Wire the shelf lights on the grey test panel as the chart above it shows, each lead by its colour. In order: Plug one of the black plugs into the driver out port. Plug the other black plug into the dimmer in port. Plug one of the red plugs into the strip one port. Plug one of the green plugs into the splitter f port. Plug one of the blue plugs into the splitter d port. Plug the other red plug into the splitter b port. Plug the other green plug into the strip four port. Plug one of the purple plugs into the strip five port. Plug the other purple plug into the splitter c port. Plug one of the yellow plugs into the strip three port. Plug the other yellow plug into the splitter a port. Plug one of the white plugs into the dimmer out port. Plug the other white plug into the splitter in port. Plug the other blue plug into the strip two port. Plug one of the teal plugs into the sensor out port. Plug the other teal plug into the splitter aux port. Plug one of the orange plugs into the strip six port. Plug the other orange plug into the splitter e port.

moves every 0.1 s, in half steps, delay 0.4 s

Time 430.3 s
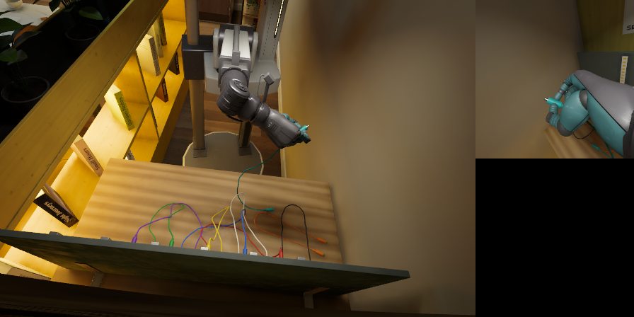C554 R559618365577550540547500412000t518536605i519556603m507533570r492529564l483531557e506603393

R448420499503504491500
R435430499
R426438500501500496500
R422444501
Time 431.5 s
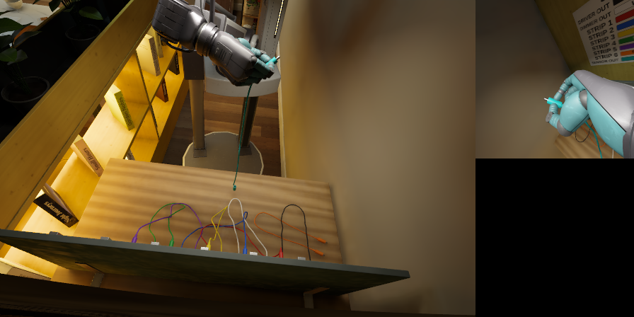C554 R524573367589537528530500405000t518536605i519556603m507533570r492529564l483531557e477571400

R407534494500512500500
R411540489
R412544485501502503500
R414548486501504504500
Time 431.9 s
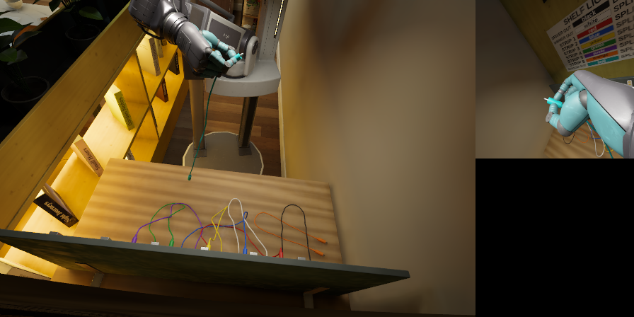C554 R505575369593536506507500400000t518536605i519556603m507533570r492529564l483531557e465573412

R419554483499512508500
R428562482502520513500
R437568479502528518500
R446572478503532522500
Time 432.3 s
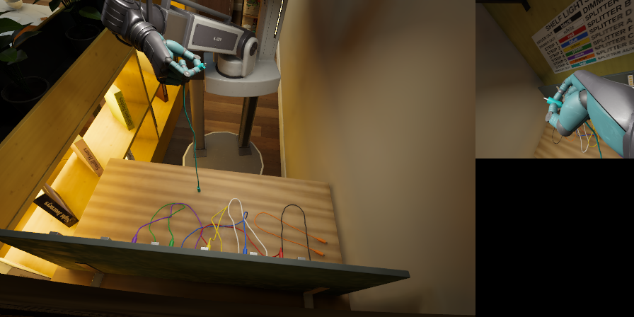C554 R485583368593536501501500400000t519537605i519557603m507533570r492529564l483531556e450579413

R451576477504536525500
R451576477507536523500
R451576477509536524500
R451576477509538524500
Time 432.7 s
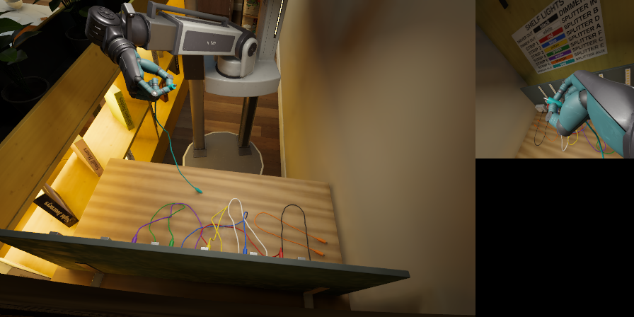C554 R468596364589543489487500401000t519537605i519557603m507533570r492529564l483531556e441587415

R451576475510536520500
R450578473509528516500
R450580468506520513500
R450578466503514509500
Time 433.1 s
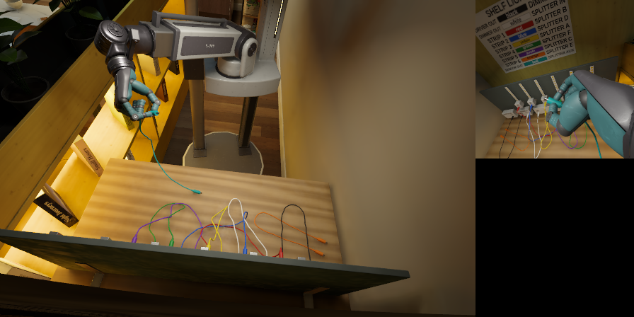C554 R456613359576558469462500407000t519537605i519557603m507533570r492529564l483531556e443595418

R451578464503508505500
R449576464503504503500
R448578466504506501500
R452580467506512502500
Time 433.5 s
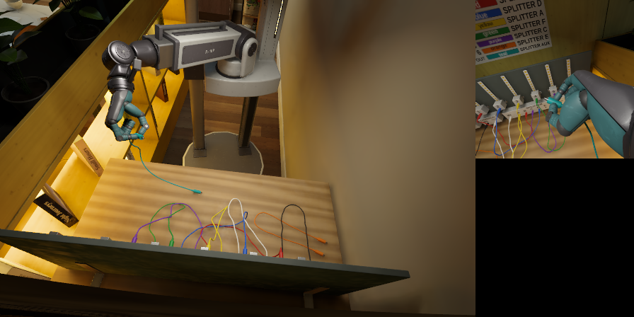C554 R444630353561568459444500417000t519537605i519557603m507533570r492529564l483531556e443605417

R453578469510520501500
R456576475516530501500
R460574480520538498500
R466570482522542497500
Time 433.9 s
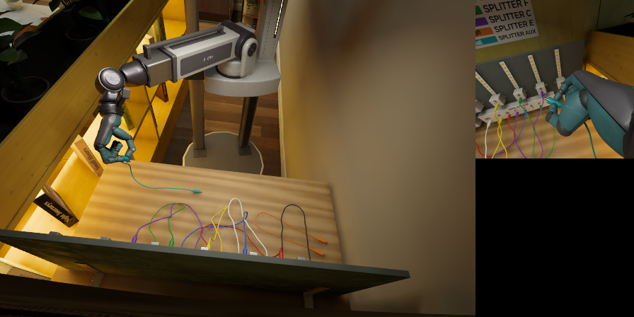C554 R433647346558569458440501420000t519537605i519557603m507533570r492529564l483531556e434617410

R468566483522542497500
R468564481521542494500
R467566478520540492500
R468566475520540492500
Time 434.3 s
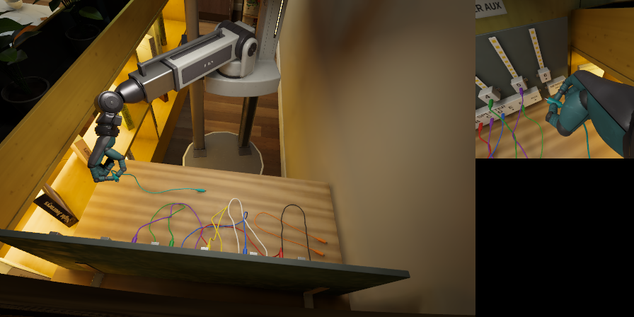C554 R422665341550573454426510434000t519537605i519557603m507533570r492529564l483531556e432628403

R468568468518538489500
R469568462516534489500
R473568455514530490500
R475570449510528491500
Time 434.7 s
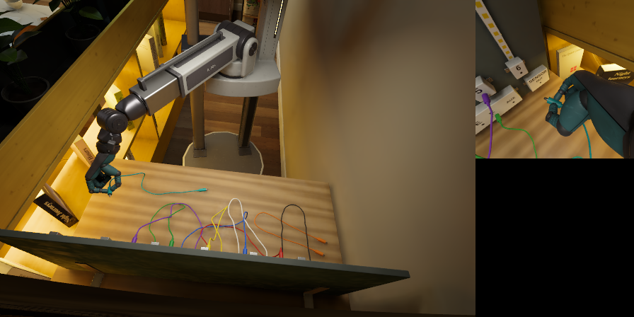C554 R415678338541578453412521458000t519537605i519557603m507533570r492529564l483531556e433635394

R479566444507522492500
R482560441507518492500
R485548444506514494500
R489534450503508497500
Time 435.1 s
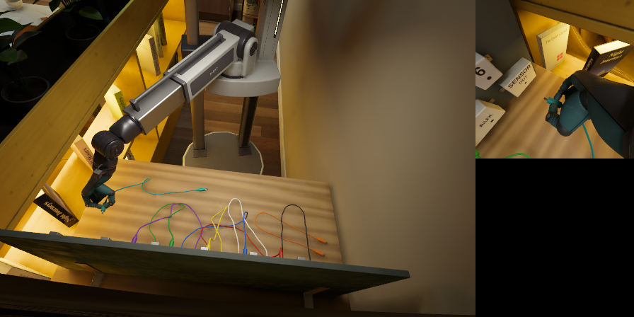C554 R407695329535581452407534489000t519537605i519557603m507533570r492529564l483531556e430644380

R494520460
R499510472500502500500t501513491i502489494m500500499l501500500
R501504485t501508494i501493497r500500498
R500500494i501494497
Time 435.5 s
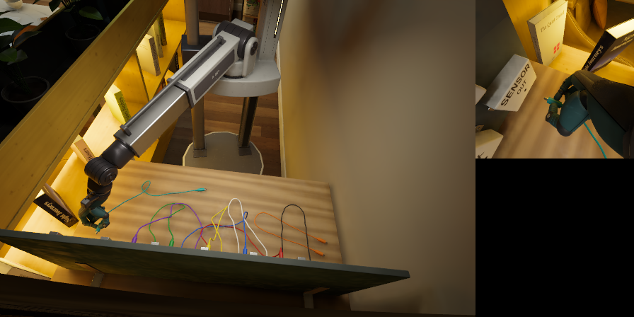C554 R402708317533581451409540504000t519537605i519557603m507533570r492529564l483531556e425654364

Ri501493496
hold
hold
hold
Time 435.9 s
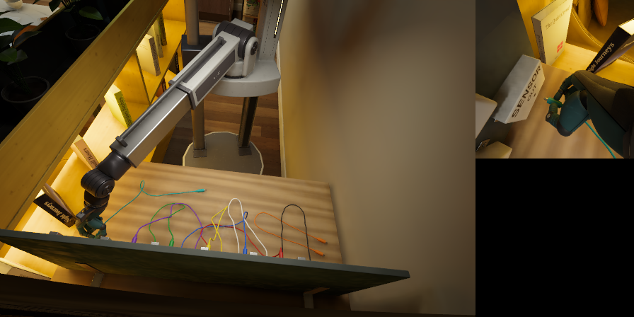C554 R402711310533581451409541506000t519537605i519557604m507533570r492529564l483531556e424657358

Rt500507495i502492495
R503500499
hold
hold
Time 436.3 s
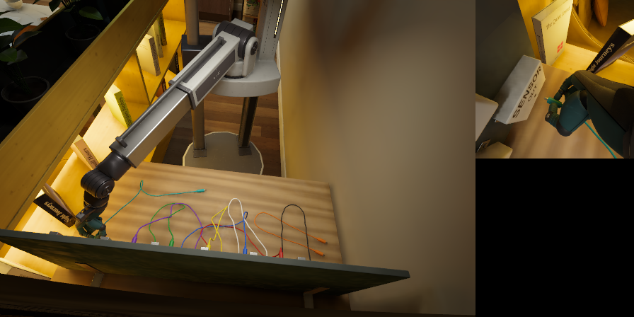C554 R402711310533581451409541506000t519537604i519558604m507533570r492528563l483531556e424657357

hold
hold
R502498494498500499500t500509495i501490494r500500499
R502496488496500501500t500509494
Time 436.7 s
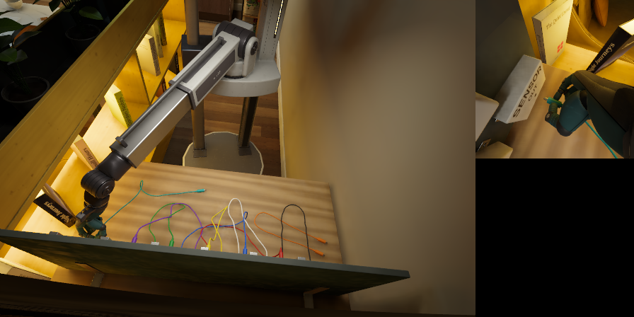C554 R402711310533581451409541506000t519536604i520558604m507533570r492528563l483531556e424657357

R501496484
R501498485497500501500
R501500485
R501500485
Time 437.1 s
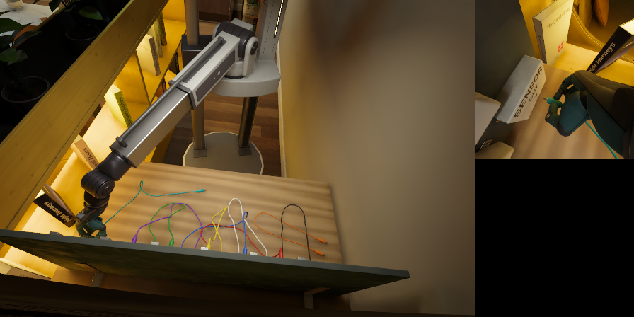C554 R402711310533580450409541506000t519536604i519558604m507533570r492528563l483531556e424657357

R501500485
R500500487
R501500492
Rt501510494i502489493
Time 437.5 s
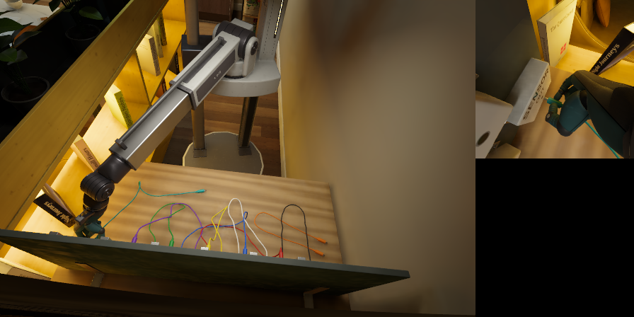C554 R402711306532580449409540505000t519536604i519557604m507533570r492528563l483531556e425657355

R501500496t502512492i503487491
Rt502515491i503485489
Rt502517489i502484488
Rt502519487i503483487
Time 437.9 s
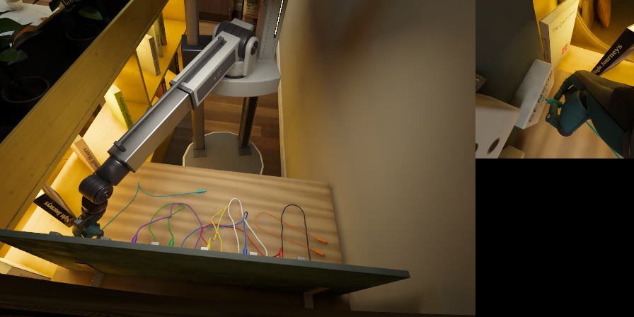C554 R402711305532580449409540505000t518536604i519558604m507533570r492528563l483531556e424657353

Rt503521485i505482486
R501500496t504525481i506479482
R503500492t504525480i506478481
R501502490t504527479i506477480
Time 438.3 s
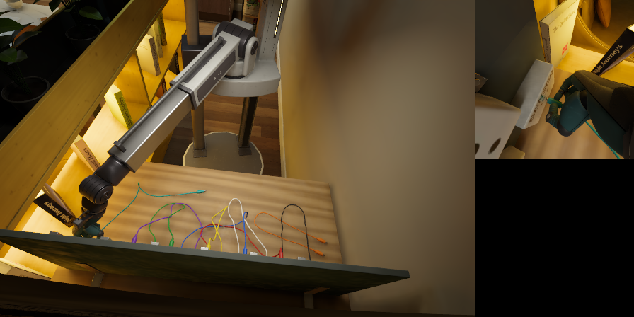C554 R402711304532580449409540505000t518536604i519556603m507533570r492528563l483531556e424657353

R502502488
R503502486t504527478
R503502484
R503502484
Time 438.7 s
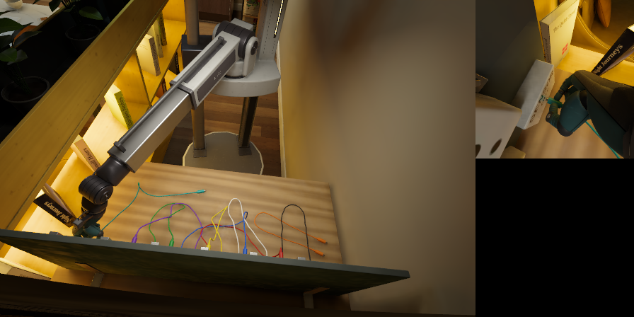C554 R401711304532580449409541505000t518537605i519556603m507533570r492528563l483531556e424657353

R503502484
R503504484
R503504484500498500500
R504504487
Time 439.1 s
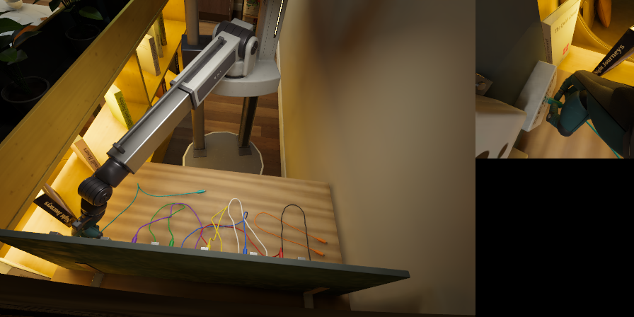C554 R401711303532580449409540506000t517537605i519556603m507533570r492528563l483531556e424657352

R504504493
R505504497
R504502501
R505502504
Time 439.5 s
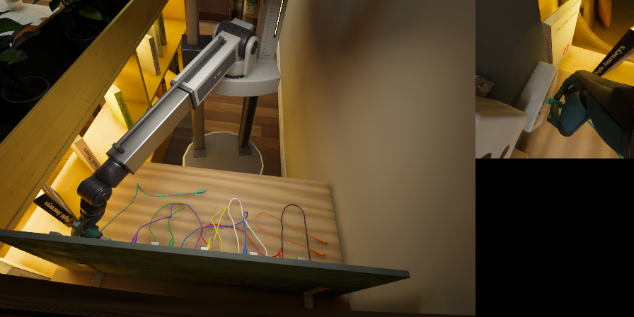C554 R401711303532579448409541505000t516537605i519557603m507533570r492528563l483531556e424657351

hold
hold
hold
Rt503524482i505480483l500500501
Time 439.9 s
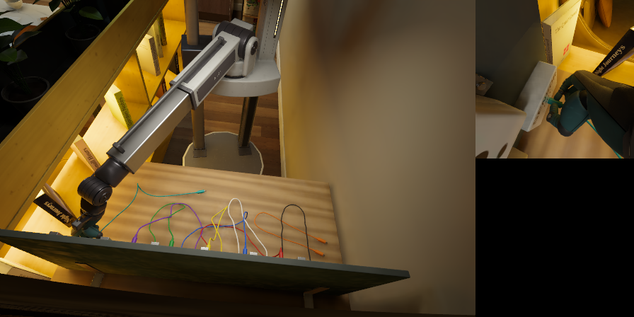C554 R401711303533579449409541505000t517537605i519557603m507533570r492528563l483531556e424657352

Rt501511493i502490494r500500499
Rt500499500i500501500r501500500l501500500
Rr500500501l501500500
Rt500499500r499500500
R503502499t500499499i499500500r499500500
Rt500498499i500501500
Rt499494500i499506501m500500503r500500503l500500502
Rt498491499i498510502m500500507r500499505l500500508
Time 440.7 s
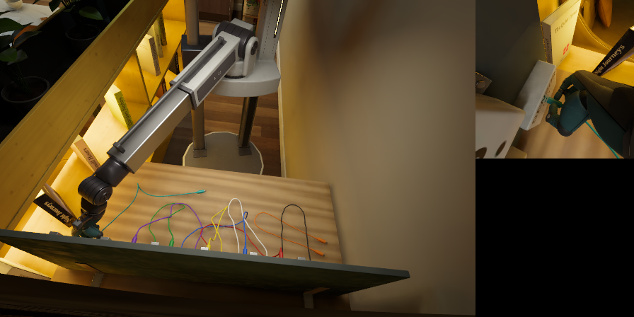C554 R402711303533579449409541505000t518536605i519559603m507533570r493528564l483531556e424657352

Rt499494500i498510502m499502511r499501509l500500507
Rt500498499i499504501m500501506r499501506l499501510
Rt501501500i500499500m500501503r500501504
Rm500501506r500501503
R502496507r500501503
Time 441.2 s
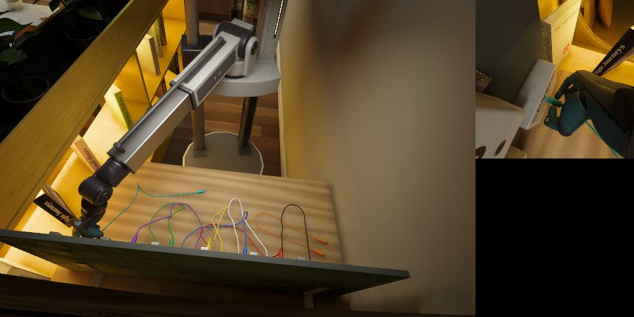C554 R402711303533579449409541505003t517530605i518564604m507533572r492528567l483531558e424657352

R503490516l501501502
R507478534500496500500m500501503r500501502l501501502
R514468551501490503500m500501502l500501502
R526456566501482504500r500501501
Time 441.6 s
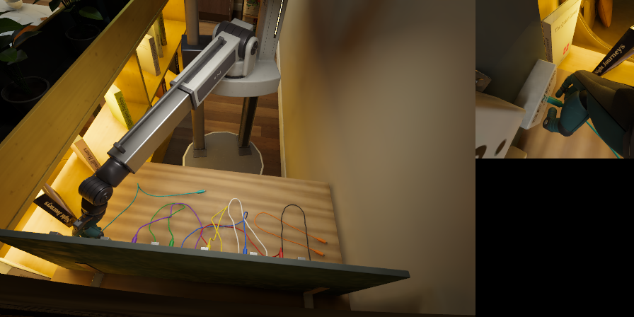C554 R402711303533579449409541505007t518528604i518567605m507534580r492529574l482531567e424657352

R538450576500474506500m500501501l500500502
R546446577500468506500
R552444572499464508500
R556446565499458510500
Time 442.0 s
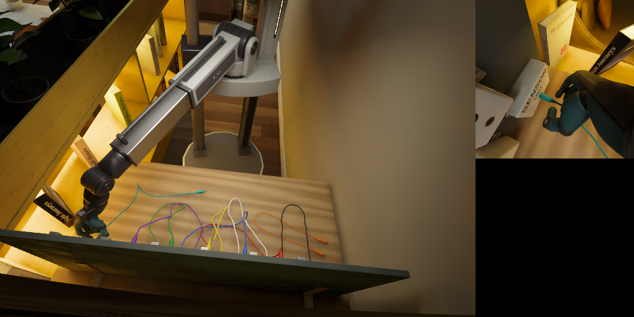C554 R403707311534580450408540502007t518528604i518567605m507535586r492531577l482532569e426653360

R559446562499456510500
R564448555497454508500
R567450550495450509500
R568454542495448509500
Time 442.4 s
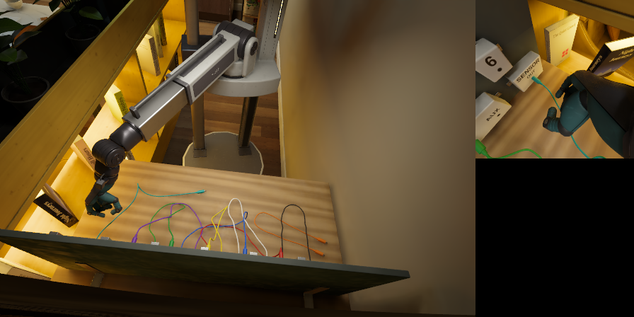C554 R413695328540582458408534480008t518528604i518567605m507536586r492531578l482532571e433644378

R571462539495446509500
R573470535493444508500
R573478533491442508500
R574490531490442505500
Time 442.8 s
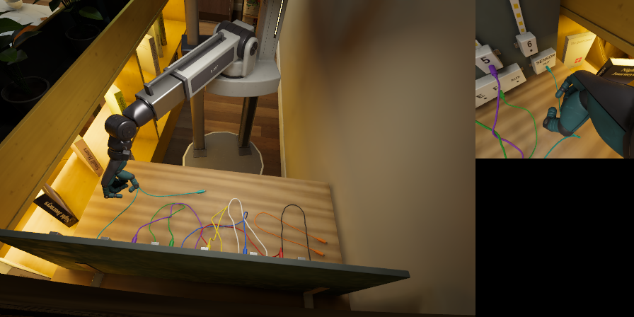C554 R427683341545584471418526449008t518528604i518567605m507536586r492531578l482532571e440634393

R575506529489442502500
R573528527489444502500
R569548526491446503500
R563568521491450501500
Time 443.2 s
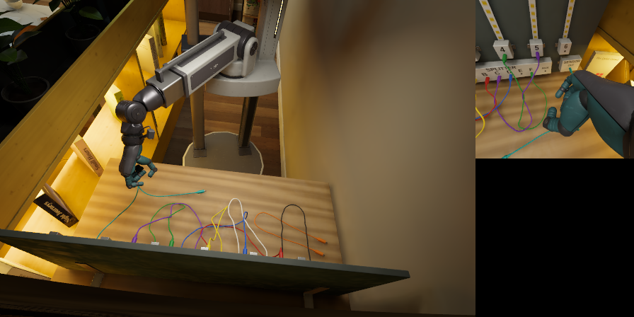C554 R443676350547587486445517419008t518528604i518567605m507536586r492531578l482532571e447630403

R555584519492454499500
R549592517492460497500
R544590513494468498500
R535578510496476499500
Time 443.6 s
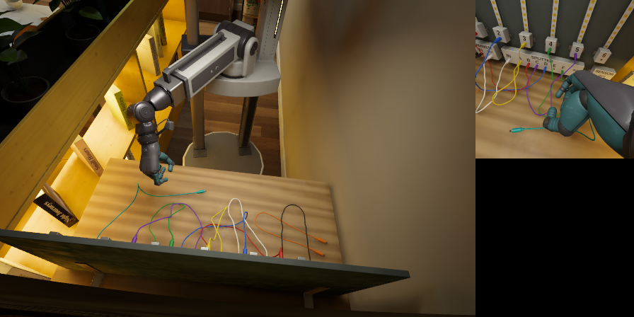C554 R459682358547588499483508402008t518528604i518567605m507536586r492531578l482532571e451635407

R527564507498484499500
R520544504500492500500
R514528503
R506514500500500500500
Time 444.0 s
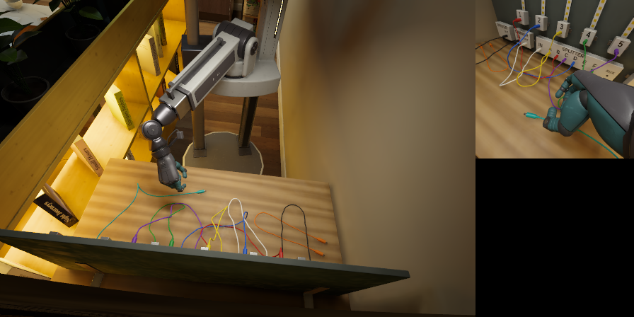C554 R470700362547588507513501401008t518528604i518567605m507536586r492531578l482532571e453652406

hold
hold
hold
hold
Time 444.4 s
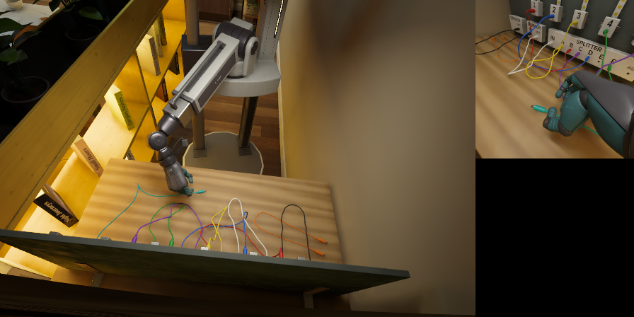C554 R475710364546588510520500402008t518528604i518567605m507536586r492531578l482532571e455661406

R511516498500496500500
R523530499500494500500
R527538501500494500500
R527542503500496500500
R522538503
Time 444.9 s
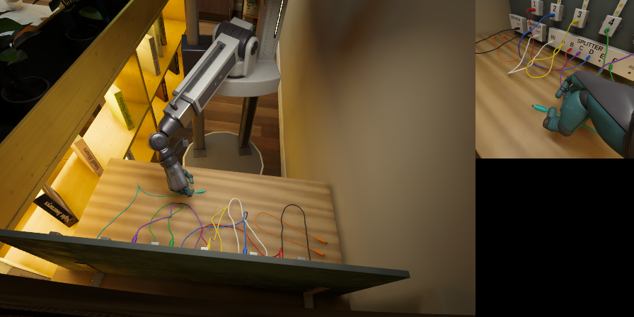C554 R475712364546588510521500402008t518528604i518567605m507536586r492531578l482532571e456661406

R516530503
R508522501
R503516499
R501510498
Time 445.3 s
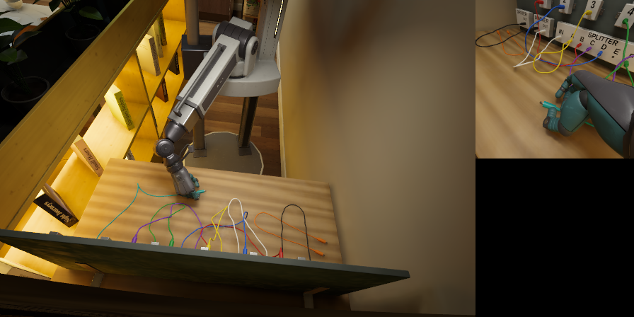C554 R481720364546588511524500403008t518528604i518567605m507536586r492531578l482532571e459668405

hold
hold
Rt499504500i500497501
Rt499505500i500496500
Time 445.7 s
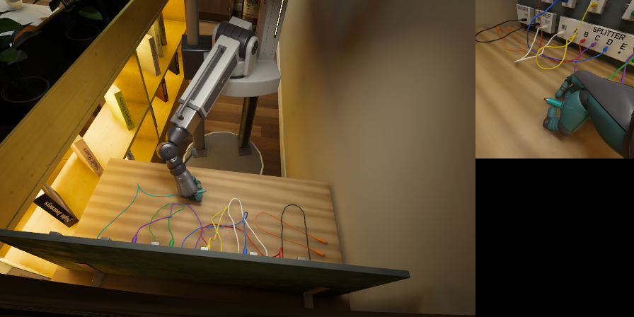C554 R483724365546588511524500403008t518528604i518567604m507536586r492531578l482532571e461672405

hold
Rt500503500i501496500
Ri501496500
Rt500502500i501496499
Rt499502500i500496499
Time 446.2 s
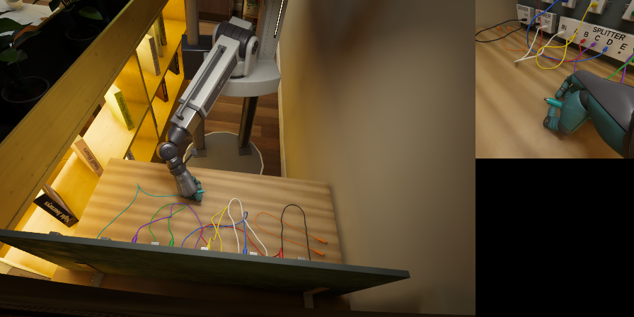C554 R483724365546588511524500403004t518531604i518565604m507536586r492531578l482532571e461672405

Rt499503500i500496499
Rt499502499i500497499l501500500
Rt500509496i502491495m500499497r500499496l501500497
Rt501515493i503486491m500498496l502499496
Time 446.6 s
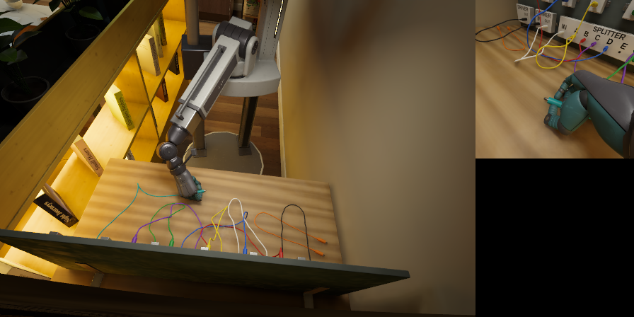C554 R483725365546588511524500403000t518533603i519560604m507536586r492531578l482532571e461672405

Rt501516492i503485490m500498496r500499496
R499498497i503485490m500498496r500499496l502499496
R497490497t501516491m500498496r500499496l501499496
R492472497500502500500t501514491i502488491m500499496r500499496
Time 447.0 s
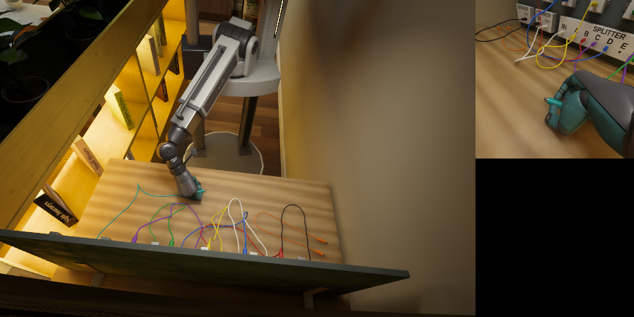C554 R483725365546588511524500403000t518535603i519558604m507536586r492531578l482532570e461672405

R487454496502506501500t501510494i502492495m500499496r500499496l501499496
R478438490504514501500t501507495i501494497m500499496r500499496l501500496
R472426484506524502500m500499496r500499496
R467424478506532500500t501508494i499493496m500499496r500499496l501500498
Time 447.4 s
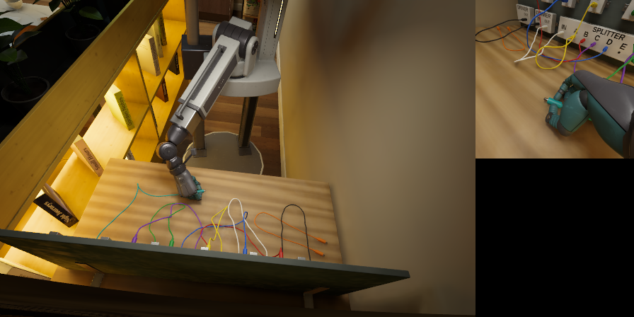C554 R482724365546588511524500403000t518536605i519556603m507533581r492530573l483531565e461672405

R466428476506538500500t502510493i501491494m500500496r500499496l500501498
R463438473508542501500t502511493i502489493
R462446470511546499500t502513491i502488491m500500498r499500497l500501499
R460454468509548497500t502514490i502487490m500501498
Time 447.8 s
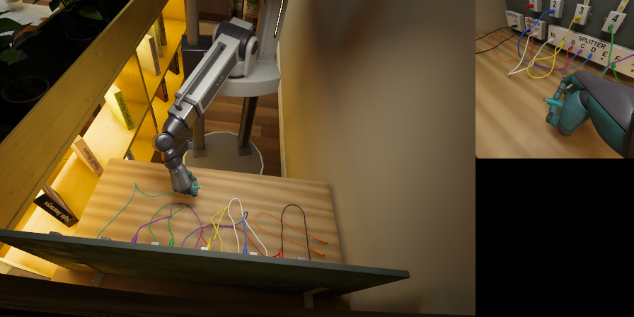C554 R478711363546588509514503401000t517536605i520557604m507532576r492529569l483530560e460660406

R458464467509548497500t502516489i503486490m500501498
R458474467509548497500r500501498l501500500
R459484465509548497500
R457490464509548497500
